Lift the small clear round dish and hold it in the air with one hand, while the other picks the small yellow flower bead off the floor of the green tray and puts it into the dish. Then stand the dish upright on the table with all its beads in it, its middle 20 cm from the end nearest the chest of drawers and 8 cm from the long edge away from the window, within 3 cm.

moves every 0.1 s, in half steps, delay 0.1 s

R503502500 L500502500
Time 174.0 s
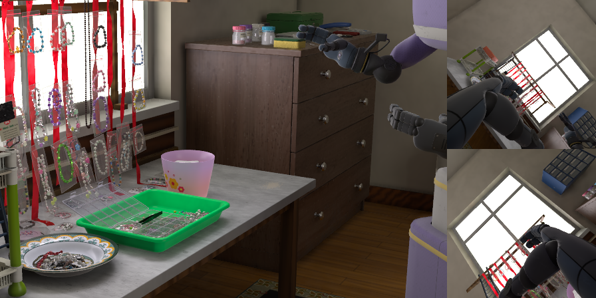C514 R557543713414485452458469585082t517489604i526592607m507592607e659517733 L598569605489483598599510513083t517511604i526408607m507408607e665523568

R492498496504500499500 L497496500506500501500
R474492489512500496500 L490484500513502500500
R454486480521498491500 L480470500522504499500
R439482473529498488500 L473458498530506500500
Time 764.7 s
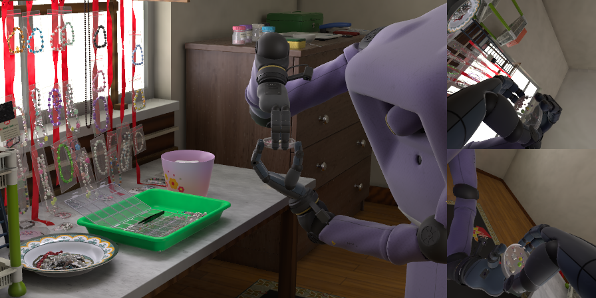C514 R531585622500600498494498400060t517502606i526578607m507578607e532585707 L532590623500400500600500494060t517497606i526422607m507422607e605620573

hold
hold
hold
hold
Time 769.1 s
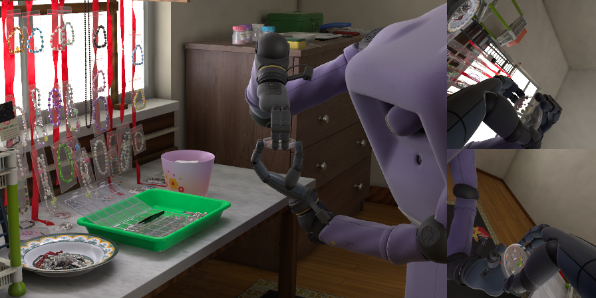C514 R531585622500600498494498400060t517502606i526578607m507578607e532585707 L532590623500400500600500494062t517499606i526421607m507421607e605620573

Lt500510499i500489500m500489500
Li500491500
Lm500493500
Lm500498500
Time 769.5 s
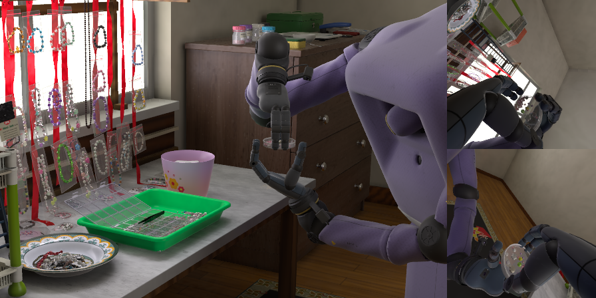C514 R531585623500600498494498400060t517502606i526578607m507578607e532585707 L532590623500400500600500494081t517508605i526411607m507411607e605620573

hold
hold
hold
hold
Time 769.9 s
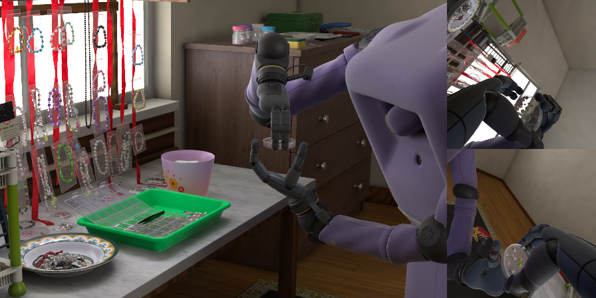C514 R531585623500600498494498400060t517502606i526578607m507578607e532585707 L532590623500400500600500494083t517509605i526410607m507410607e605620573

L502510499
L502522499
L506540491
L513554477
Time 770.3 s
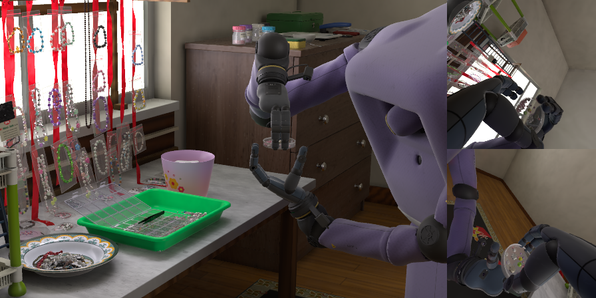C514 R531585623500600498494498400060t517502606i526578607m507578607e532585707 L532593622500400500600500494083t517509605i526410607m507410607e605620573

L524550459
L535532443
L539518435
Rt499510501 L535512438
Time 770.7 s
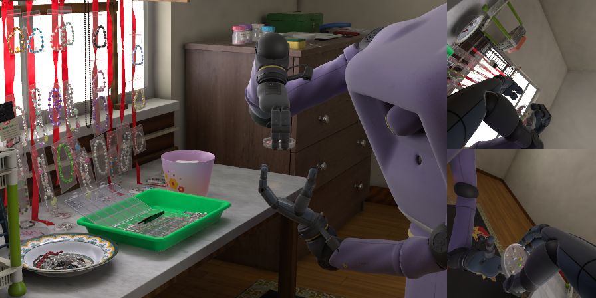C514 R531585622500600498494498400060t517502606i526578607m507578607e532585707 L537601615500400500600500494083t517509605i526410607m507410607e610622568

L530510444
L524508456
L517506472
hold
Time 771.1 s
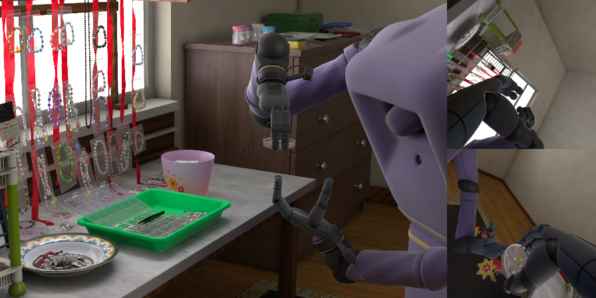C514 R531585622500600498494498400060t516502606i526578607m507578607e532585707 L543604603500400500600500494083t517509605i526410607m507410607e616622557

L503502498
hold
hold
hold
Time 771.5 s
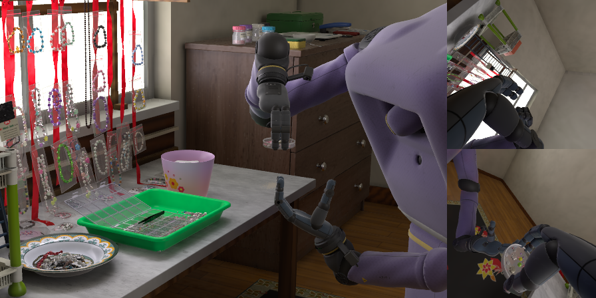C514 R531585622500600498494498400060t516502606i526578607m507578607e532585707 L544604601500400500600500494083t517509605i526410607m507410607e617622556

L500500500
hold
Rt501510500
hold
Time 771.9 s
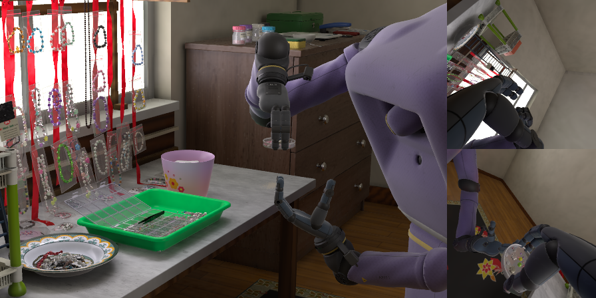C514 R531585622500600498494498400060t516502606i526578607m507578607e532585707 L544604601500400500600500494083t517509605i526410607m507410607e617622556

hold
hold
hold
hold
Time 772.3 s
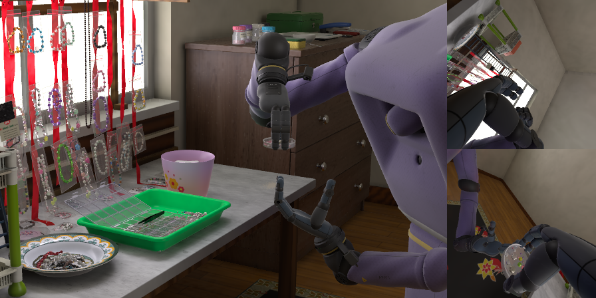C514 R531585622500600498494498400060t516502606i526578607m507578607e532585707 L544604601500400500600500494083t517509605i526410607m507410607e617622556

hold
hold
hold
hold
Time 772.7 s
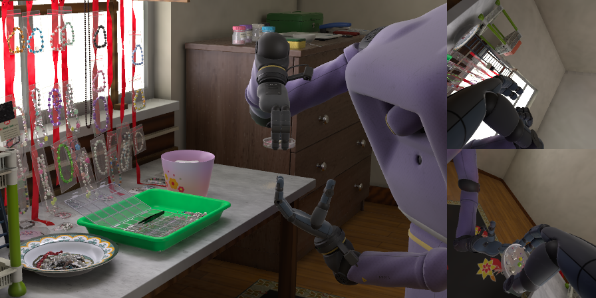C514 R531585622500600498494498400060t516502606i526578607m507578607e532585707 L544604601500400500600500494083t517509605i526410607m507410607e617622556

hold
hold
hold
hold
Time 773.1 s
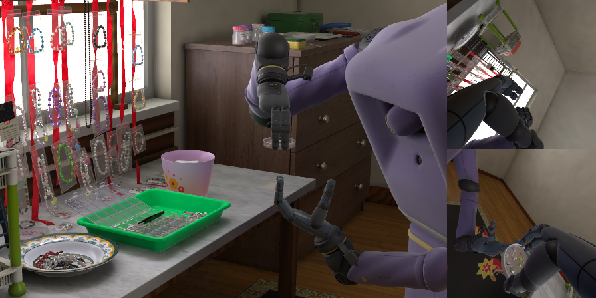C514 R531585622500600498494498400060t516502606i526578607m507578607e532585707 L544604601500400500600500494083t517509605i526410607m507410607e617622556

hold
hold
hold
hold
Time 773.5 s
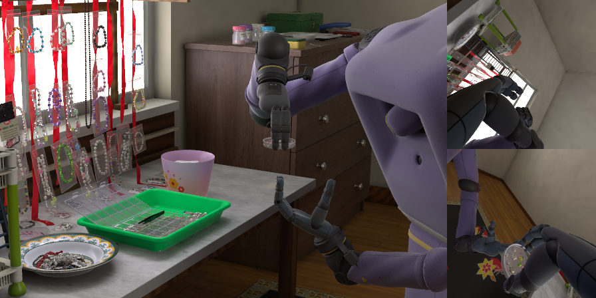C514 R531585622500600498494498400060t516502606i526578607m507578607e532585707 L544604601500400500600500494083t517509605i526410607m507410607e617622556

hold
hold
hold
hold
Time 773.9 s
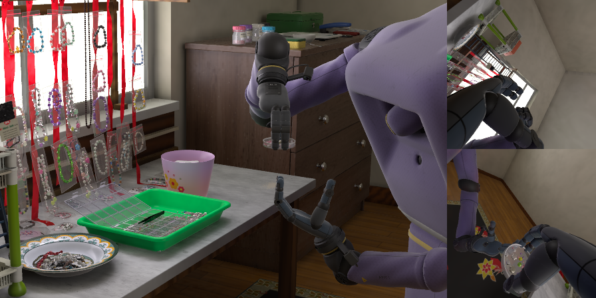C514 R531585622500600498494498400060t516502606i526578607m507578607e532585707 L544604601500400500600500494083t517509605i526410607m507410607e617622556

hold
hold
hold
hold
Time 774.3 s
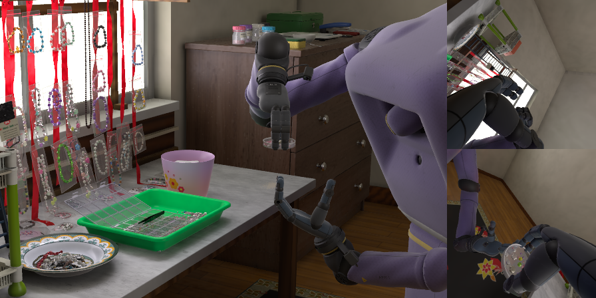C514 R531585622500600498494498400060t516502606i526578607m507578607e532585707 L544604601500400500600500494083t517509605i526410607m507410607e617622556

hold
hold
hold
hold
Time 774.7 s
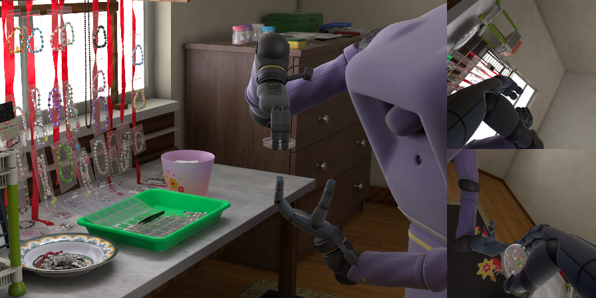C514 R531585622500600498494498400060t516502606i526578607m507578607e532585707 L544604601500400500600500494083t517509605i526410607m507410607e617622556

hold
hold
hold
hold
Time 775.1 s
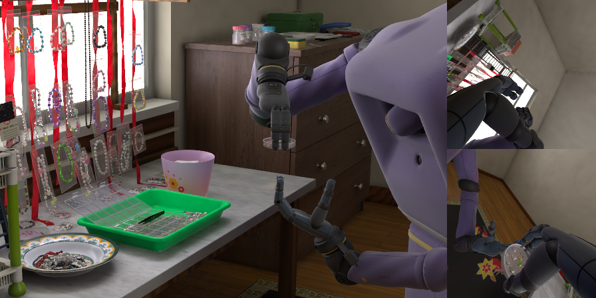C514 R531585622500600498494498400060t516502606i526578607m507578607e532585707 L544604601500400500600500494083t517509605i526410607m507410607e617622556

hold
hold
hold
hold
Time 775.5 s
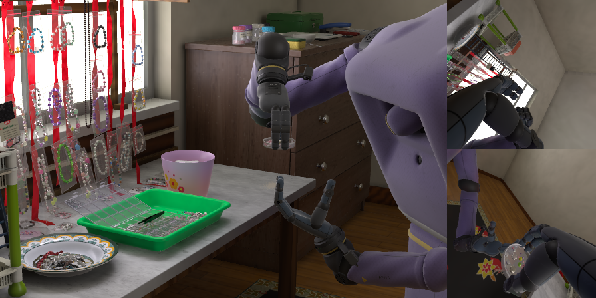C514 R531585622500600498494498400060t516502606i526578607m507578607e532585707 L544604601500400500600500494083t517509605i526410607m507410607e617622556

R495506514500504500500
R489510531500512500500
R476518558500522500500
R467524578500528500500
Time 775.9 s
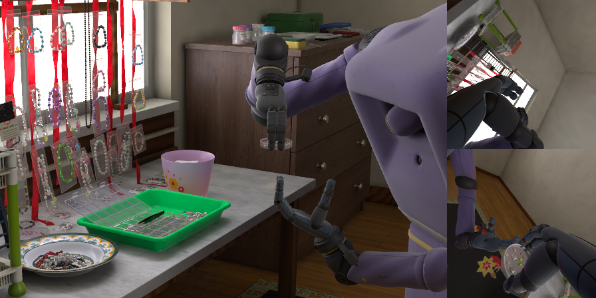C514 R529587627500600498488498401060t516502606i526578607m507578607e533586710 L544604601500400500600500494083t517509605i526410607m507410607e617622556

R462526589502532499500
R461526590502534499500
R461528590501534502500
R461528590501532502500
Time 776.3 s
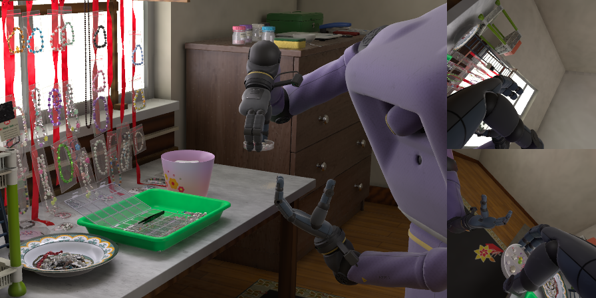C514 R522592644500600498468498405060t516502606i526578607m507578607e540587729 L544604601500400500600500494083t517509605i526410607m507410607e617622556

R465528592500532500500t502510501
R470530593500532500500
R478532593500532500500
R483534593502532499500
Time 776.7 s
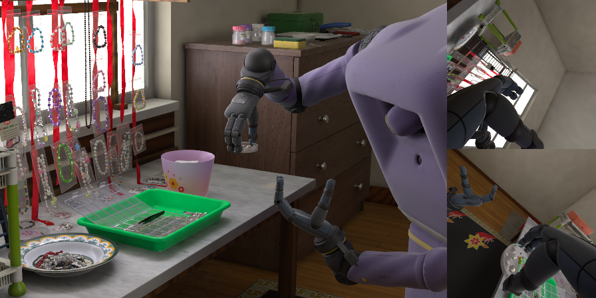C514 R513598666499600498444498417060t518502606i526578607m507578607e553584748 L544604601500400500600500494083t517509605i526410607m507410607e617622556

R492534592502530499500
R500534588501528502500
R503528573501522502500t499510500
R506522554500516500500
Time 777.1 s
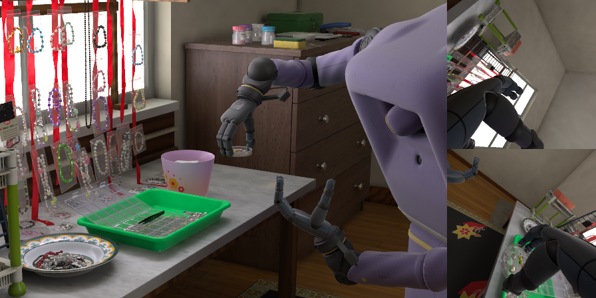C514 R511605686499600499427498431060t518502606i526578607m507578607e567570764 L544604601500400500600500494083t517509605i526410607m507410607e617622556

R506520544500514500500
R508518540500512500500e498372504
R508520547502514499500e495372494
R511526570500520500500e509392488
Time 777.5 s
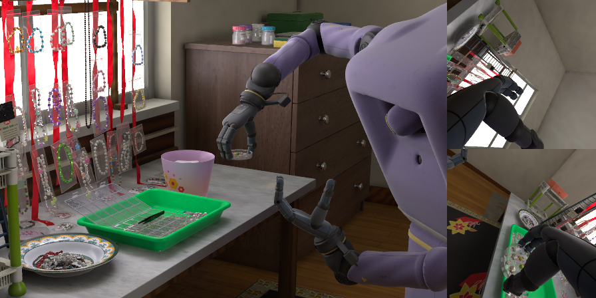C514 R512610695499600499421498438060t517502606i526578607m507578607e571546769 L544604601500400500600500494083t517509605i526410607m507410607e617622556

R514534590500526500500e522424493
R516538596500528500500
R517540595500528500500
R519540594502526499500
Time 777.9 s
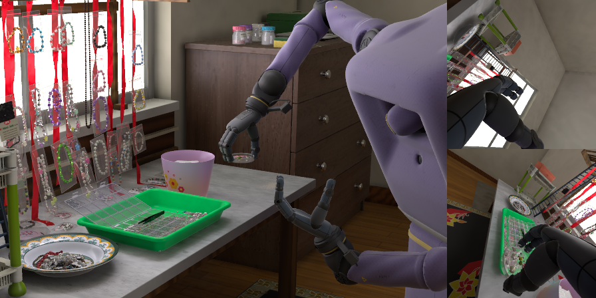C514 R514617714499600499411498454060t517502606i526578607m507578607e575529768 L544604601500400500600500494083t517509605i526410607m507410607e617622556

R522540594503526500500
R524538597503526500500
R527536595500524500500
R530536593500524500500
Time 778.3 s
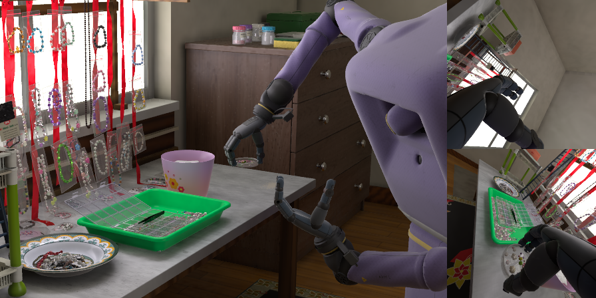C514 R518625734498600499404498471060t517502606i526578607m507578607e584529771 L544604601500400500600500494083t517509605i526410607m507410607e617622556

R535536592502524499500
R538534592502522499500
R539532591500520500500
R539532591500520500500
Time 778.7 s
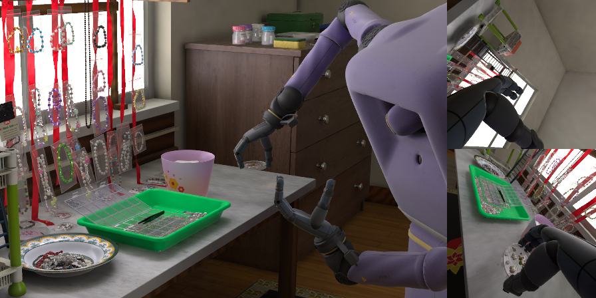C514 R525632754498600499401498488060t517502606i526578607m507578607e594532773 L544604601500400500600500494083t517509605i526410607m507410607e617622556

R538534589503522500500
R536540586503520500500
R533546576500518500500
R522556546500510500500
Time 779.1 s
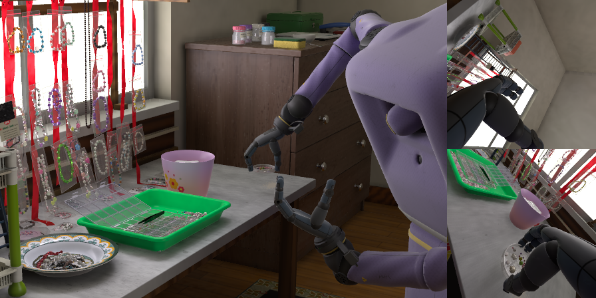C514 R533640773498600500400498503060t517502606i526578607m507578607e603538774 L544604601500400500600500494083t517509605i526410607m507410607e617622556

R509558518500504500500
R502548503
R503532500
R502516499
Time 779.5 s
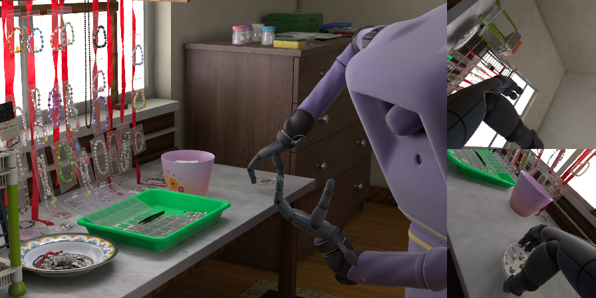C514 R535651777499600499400499506060t517502606i526578607m507578607e605549775 L544604601500400500600500494083t517509605i526410607m507410607e617622556

hold
hold
hold
hold
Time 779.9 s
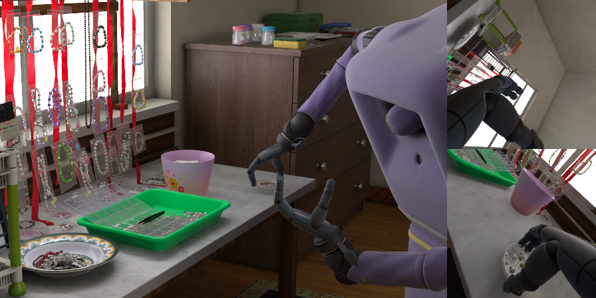C514 R535652778499600500400499506060t517502606i526578607m507578607e605551775 L544604601500400500600500494083t517509605i526410607m507410607e617622556

hold
hold
hold
hold
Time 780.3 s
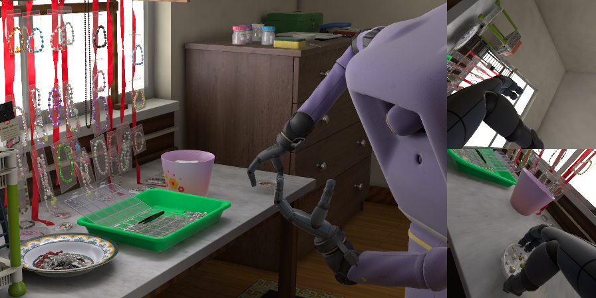C514 R535652777499600500400499506060t517502606i526578607m507578607e605551775 L544604601500400500600500494083t517509605i526410607m507410607e617622556

hold
hold
hold
hold
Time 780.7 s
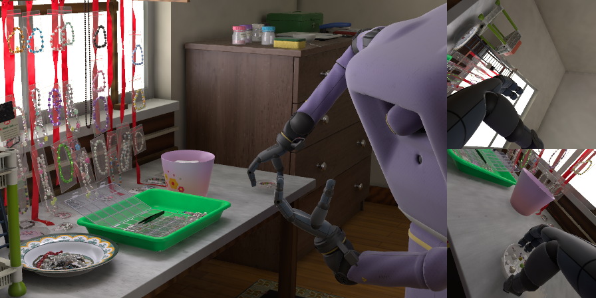C514 R535652777499600500400499506060t517502606i526578607m507578607e605551775 L544604601500400500600500494083t517509605i526410607m507410607e617622556

hold
hold
hold
hold
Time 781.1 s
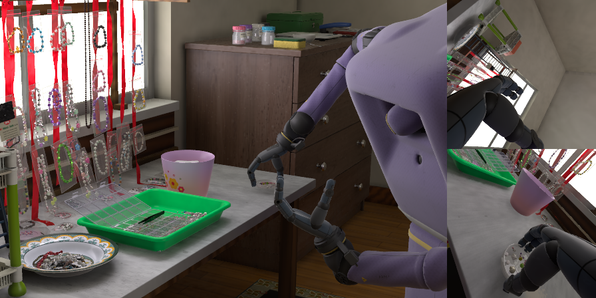C514 R535652777499600500400499506060t517502606i526578607m507578607e605551775 L544604601500400500600500494083t517509605i526410607m507410607e617622556

hold
hold
hold
hold
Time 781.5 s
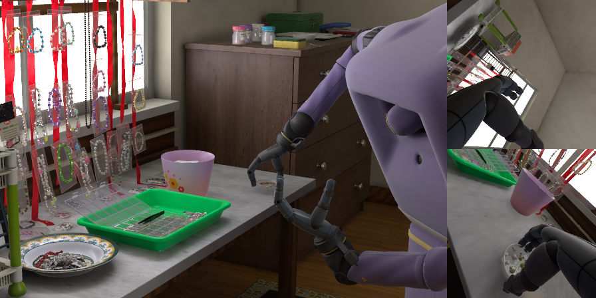C514 R535652777499600500400499506060t517502606i526578607m507578607e605551775 L544604601500400500600500494083t517509605i526410607m507410607e617622556

hold
R502506499
R502510499
R501510502
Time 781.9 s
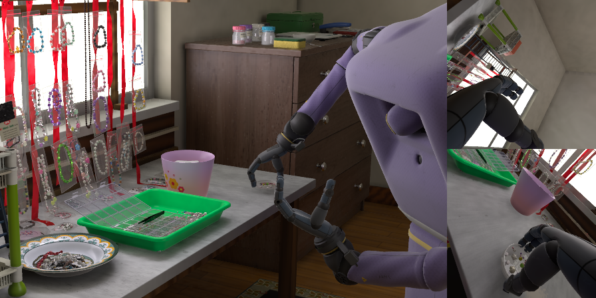C514 R535653777499600500400499506060t517502606i526578607m507578607e605552775 L544604601500400500600500494083t517509605i526410607m507410607e617622556

R501508502
R500506500
R502506499
hold
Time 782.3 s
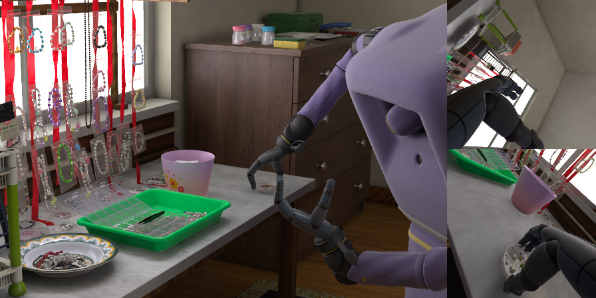C514 R535654778499600500400499506060t517502606i526578607m507578607e605553775 L544604601500400500600500494083t517509605i526410607m507410607e617622556

R502504499
hold
R500504500
hold
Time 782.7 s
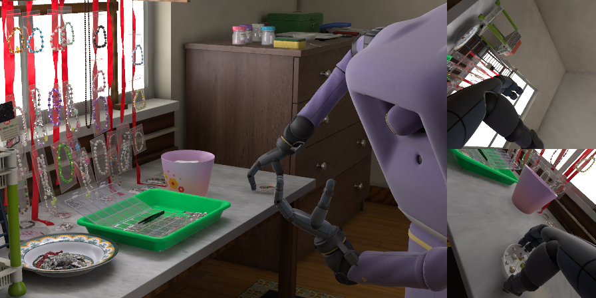C514 R535655777499600500400499506060t517502606i526578607m507578607e605554775 L544604601500400500600500494083t517509605i526410607m507410607e617622556

R502504499
R502504499
R503504500
R501504502
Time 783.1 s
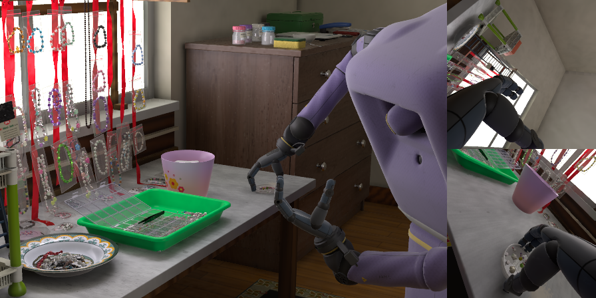C514 R535655777499600500400499506060t517502606i526578607m507578607e605555775 L544604601500400500600500494083t517509605i526410607m507410607e617622556

R500504500
R502506499
R502502499
hold
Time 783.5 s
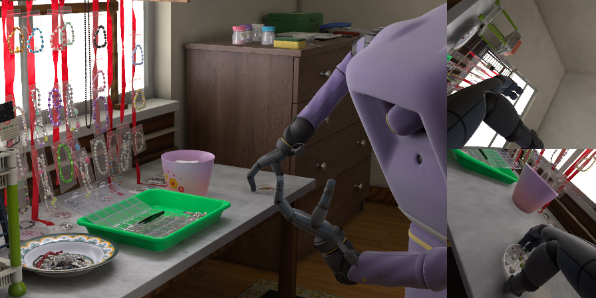C514 R535656778498600500400498506060t517501606i526577607m507577607e605555774 L544604601500400500600500494083t517509605i526410607m507410607e617622556

hold
hold
hold
hold
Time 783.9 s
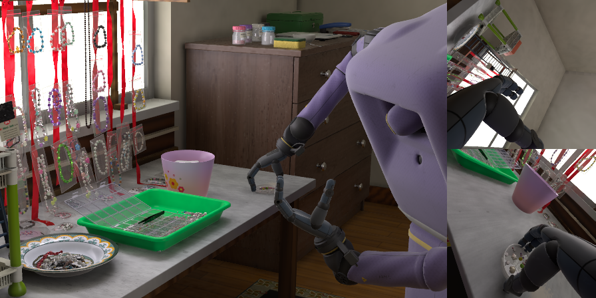C514 R535656778498600500400499506060t517502606i526577607m507577607e605555774 L544604601500400500600500494083t517509605i526410607m507410607e617622556

hold
hold
hold
hold
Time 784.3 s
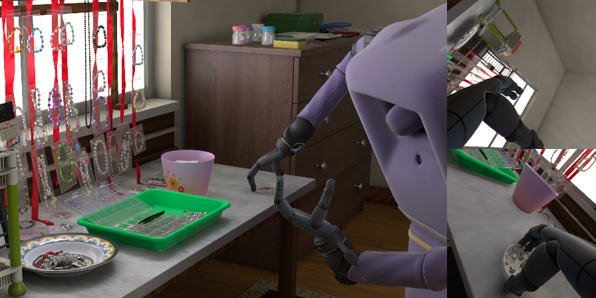C514 R535656778499600500400499506060t517502606i526577607m507577607e605555774 L544604601500400500600500494083t517509605i526410607m507410607e617622556

hold
hold
hold
hold
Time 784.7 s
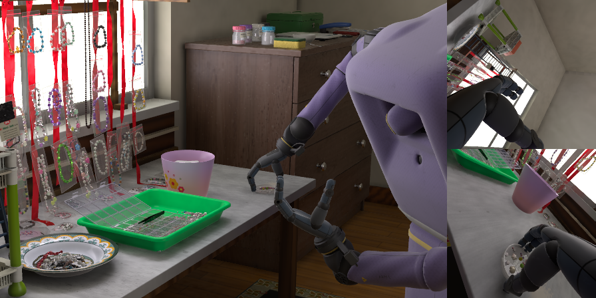C514 R535656778499600500400499506060t517502606i526577607m507577607e605555774 L544604601500400500600500494083t517509605i526410607m507410607e617622556

hold
hold
hold
hold
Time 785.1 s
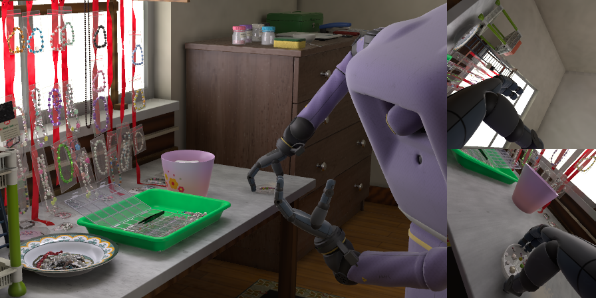C514 R535656778499600500400499506060t517502606i526577607m507577607e605555774 L544604601500400500600500494083t517509605i526410607m507410607e617622556

hold
hold
hold
hold
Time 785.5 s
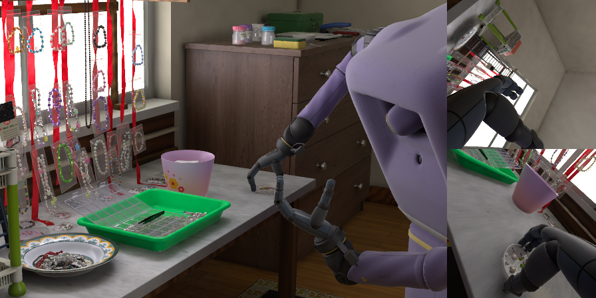C514 R535656778499600500400499506060t517502606i526577607m507577607e605555774 L544604601500400500600500494083t517509605i526410607m507410607e617622556

hold
hold
hold
hold
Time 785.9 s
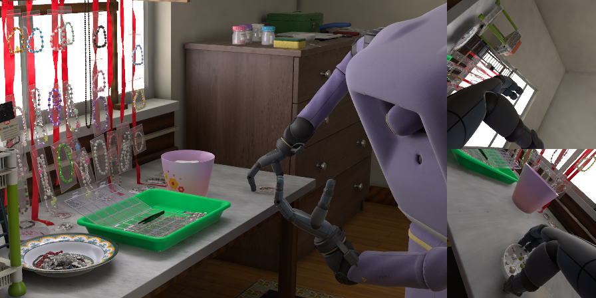C514 R535656778499600500400499506060t517502606i526577607m507577607e605555774 L544604601500400500600500494083t517509605i526410607m507410607e617622556

hold
hold
hold
hold
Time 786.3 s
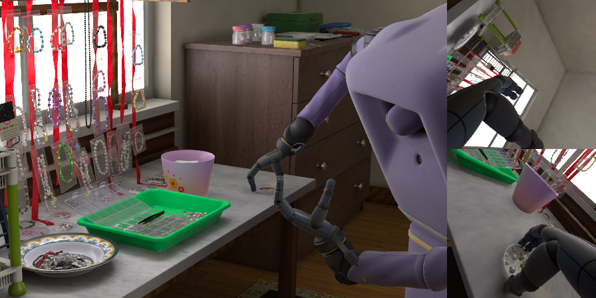C514 R535656778499600500400499506060t517502606i526577607m507577607e605555774 L544604601500400500600500494083t517509605i526410607m507410607e617622556

hold
hold
hold
hold
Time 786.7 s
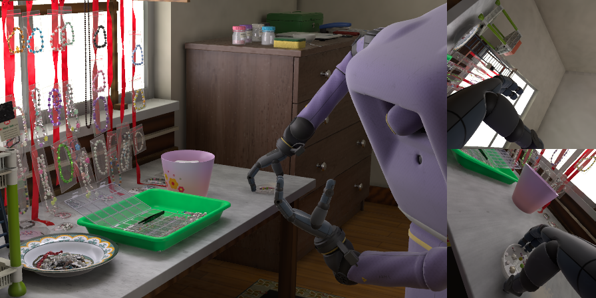C514 R535656778499600500400499506060t517502606i526577607m507577607e605555774 L544604601500400500600500494083t517509605i526410607m507410607e617622556

hold
hold
hold
hold
